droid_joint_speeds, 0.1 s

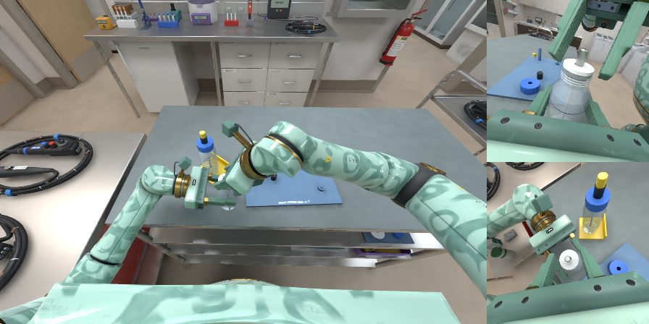R joints 61 23 -71 126 -157 91 -1, 363 55 153, 25 56 -79, 91 -41 0, 46. L joints 8 20 -18 106 -111 85 -97, 362 39 79, 0 -98 -21, -100 0 0, 57. Torso joints 403. Camera 120 2 532, 61 1 -79, 2 -100 0

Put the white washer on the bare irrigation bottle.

[-0.02, 0.02, 0.02, 0.02, -0.01, -0.03, 0.00, 0.52, 0.00, 0.00, 0.00, 0.00, 0.00, 0.00, 0.00, 0.57, 0.001]
